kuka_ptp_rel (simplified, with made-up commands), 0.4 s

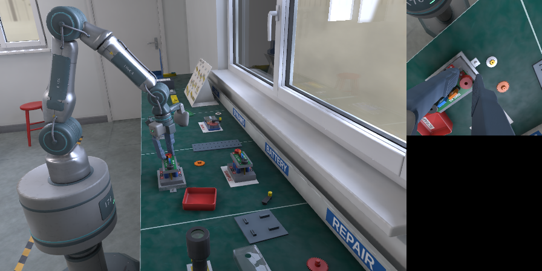R joints -7 10 130 6 36 42, 428 63 94, 7 7 -100, 64 76 10, 31. Torso joints 64. Base. Camera 647 -1026 629, -7 92 -39, 100 5 -5

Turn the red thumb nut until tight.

PTP_REL {A1 0.03, A2 -0.17, A3 0.26, A4 -0.84, A5 -0.45, A6 7.50}
GRIP(11.9)
